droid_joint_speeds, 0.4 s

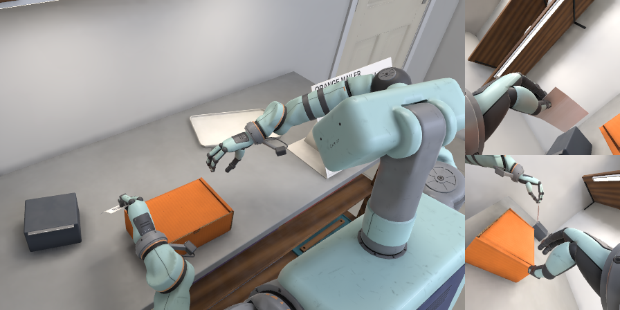R joints 101 62 -113 95 3 28 70, 536 -103 937, 10 36 -93, 24 89 37, 36, tips 13 15 104, 18 64 105, 3 64 105. L joints 6 15 -16 132 -26 -42 53, 501 184 986, 88 0 -47, -47 0 -88, 0, tips 13 -36 103, 18 -43 105, 4 -43 105. Torso joints 229. Base. Camera -92 443 1669, 57 -53 -63, -61 -78 10

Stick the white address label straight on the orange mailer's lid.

[0.00, 0.00, 0.00, 0.00, 0.00, 0.00, 0.00, 0.55, 0.000, 0.000, 0.000, 0.000, 0.000, 0.000, 0.000, 0.000, 0.000, 0.01, -0.14, -0.11, -0.03, -0.13, -0.02, -0.03, 1.00, 0.000, 0.000, 0.000, 0.000, 0.000, 0.000, 0.000, 0.000, 0.000, 0.000, 0.000, 0.000, 0.000]
